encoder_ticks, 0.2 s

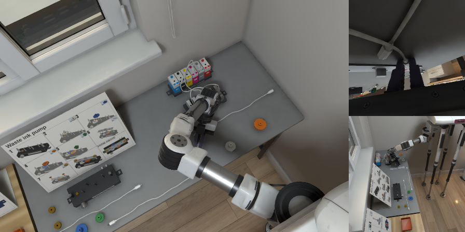R joints -36 95 125 97 -100 -97 -10, 627 62 16, -46 50 -73, -73 -68 0, 11. Torso joints 653. Base. Camera 309 246 1245, 37 -12 -92, -49 -87 -8
1640,3131,3466,3153,915,944,1934,11,653,0,0,2048

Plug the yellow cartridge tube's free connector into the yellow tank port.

1636,3132,3465,3157,917,947,1935,0,652,0,0,2048
